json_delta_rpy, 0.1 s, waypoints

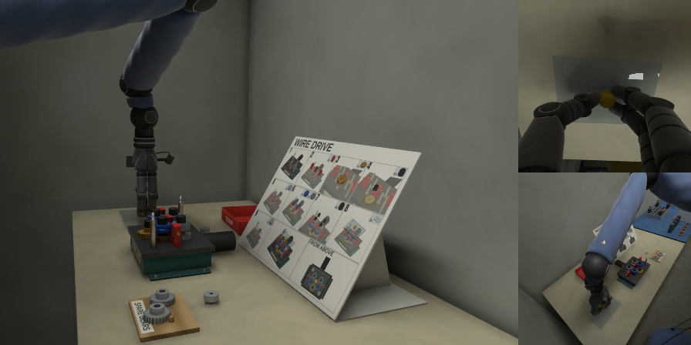R 584 204 37, -1 -1 -100, -4 -100 1, 13, tips 0 -18 175, 15 18 178, -15 17 177. Camera 341 -1029 323, 44 89 -14, 90 -44 3

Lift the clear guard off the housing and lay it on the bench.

{"arm": {"position": {"x": 0.3, "y": -0.5, "z": -6.3}, "rotation": {"roll": 0.2, "pitch": -0.2, "yaw": 0.0}, "grip": 0.00, "thumb": {"thumb_x": 0.0, "thumb_y": 19.7, "thumb_z": -9.6}, "index": {"index_x": 0.0, "index_y": -17.7, "index_z": -6.9}, "middle": {"middle_x": 0.0, "middle_y": -16.6, "middle_z": -6.3}}}
